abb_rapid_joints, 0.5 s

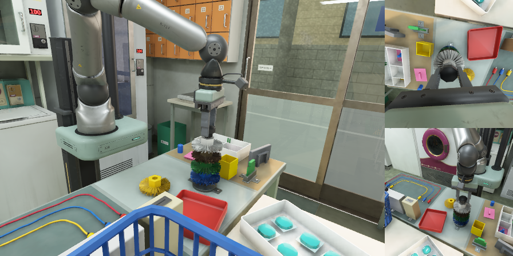R joints 37 38 62 101 -37 65 -157, 540 68 188, 0 0 -100, 24 -97 0, 41. Torso joints 516. Camera 891 -463 399, -58 75 -31, 78 62 4
MoveAbsJ [36.6,37.6,62.3,100.7,-36.6,64.7,-156.5], vmax, fine, tool0;
g_MoveTo 41.0;
Set_torso [516.2];

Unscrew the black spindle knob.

MoveAbsJ [35.9,36.4,60.9,100.5,-35.1,64.3,-151.0], vmax, fine, tool0;
g_MoveTo 52.0;
